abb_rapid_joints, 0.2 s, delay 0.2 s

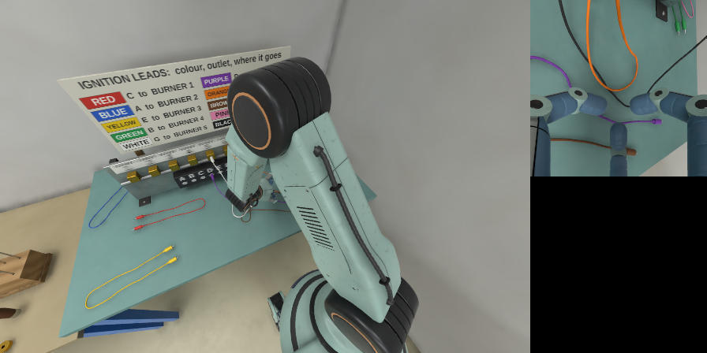R joints -21 32 129 87 -46 42, 439 -6 917, 43 -57 -70, -48 -80 36, 26, tips 0 -21 133, 19 10 133, -18 10 133. Torso joints 301. Base. Camera 40 181 1547, 57 -24 -78, -38 -92 0
MoveAbsJ [-21.4,32.1,129.5,86.6,-45.6,41.6], vmax, fine, tool0;
g_MoveTo 26.3;
Set_thumb [0.0,-21.3,132.8];
Set_index [18.5,10.5,132.8];
Set_middle [-18.1,10.5,132.6];
Set_torso [300.9];
Set_base [0.0,0.0,0.0];

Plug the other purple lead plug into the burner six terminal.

MoveAbsJ [-11.2,31.5,126.2,105.8,-41.9,37.1], vmax, fine, tool0;
g_MoveTo 26.4;
Set_thumb [0.0,-20.6,132.9];
Set_index [18.0,10.0,133.2];
Set_middle [-17.7,10.4,132.9];
Set_base [0.1,0.0,0.0];
